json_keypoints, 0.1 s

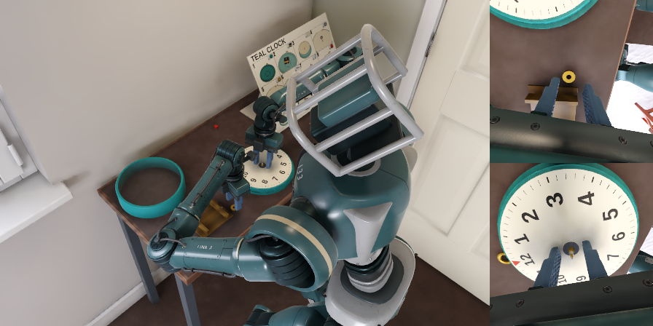R 375 -179 36, -5 12 -99, -99 -14 3, 34. L 353 9 44, -1 -1 -100, -94 33 1, 36. Base. Camera -155 643 1093, 40 -55 -74, -81 -58 -1
{"right": {"points": [381.0, -192.7, 155.5, 401.9, -175.1, 35.6, 348.7, -182.7, 37.2]}, "left": {"points": [353.7, 9.8, 164.4, 326.2, 18.1, 44.5, 379.1, -0.5, 44.2]}, "base": [0.0, 0.0, 0.000]}

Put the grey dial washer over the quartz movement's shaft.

{"right": {"points": [381.7, -209.5, 165.6, 403.7, -187.5, 46.6, 350.2, -193.7, 47.7]}, "left": {"points": [357.1, 6.3, 152.0, 329.5, 14.7, 32.2, 382.3, -3.9, 31.8]}, "base": [-0.1, -0.2, 0.000]}
